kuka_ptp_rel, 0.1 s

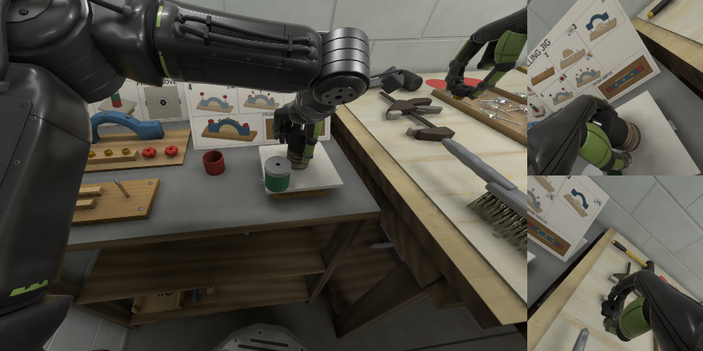R joints 127 54 -96 77 -82 82 -168, 543 -332 170, -1 -1 -100, 98 22 -1, 27, tips 14 24 124, 24 67 126, 7 66 125, -10 43 55, -22 42 50. L joints 123 7 -101 94 86 -91 104, 474 -27 48, 1 0 -100, -94 -34 -1, 63, tips 15 -8 125, 21 -86 126, 4 -86 126, -12 -86 122, -28 -86 110. Torso joints 249. Base. Head 7 45. Camera 103 8 321, 71 9 -70, 12 -99 0

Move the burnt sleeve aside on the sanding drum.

R: GRIP(12.0)
L: GRIP(33.2)
L: SET_thumb({thumb_x 0.0, thumb_y -1.7, thumb_z 0.1})
L: SET_index({index_x 0.0, index_y 1.9, index_z 0.1})
L: SET_middle({middle_x 0.0, middle_y 2.9, middle_z 0.2})
L: SET_ring({ring_x 0.0, ring_y 3.8, ring_z 0.1})
L: SET_little({little_x 0.2, little_y 2.1, little_z -0.1})
